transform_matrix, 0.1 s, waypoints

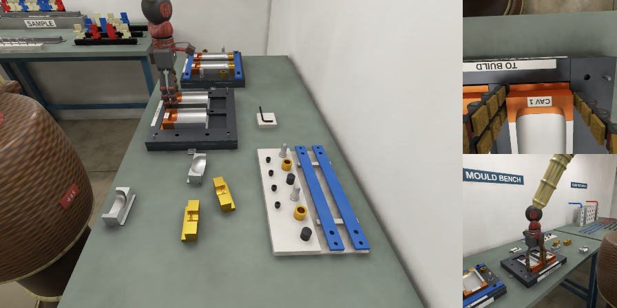R 356 413 57, 0 -1 -100, -12 99 -1, 92. Camera 629 -334 481, -7 74 -67, 100 9 -1
matrix: -0.993 -0.119 0.001 0.356 -0.119 0.993 -0.005 0.413 0.000 -0.005 -1.000 0.057; gripper: 0.092

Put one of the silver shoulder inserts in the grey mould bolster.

matrix: -0.994 -0.112 0.000 0.356 -0.112 0.994 -0.005 0.412 0.000 -0.005 -1.000 0.060
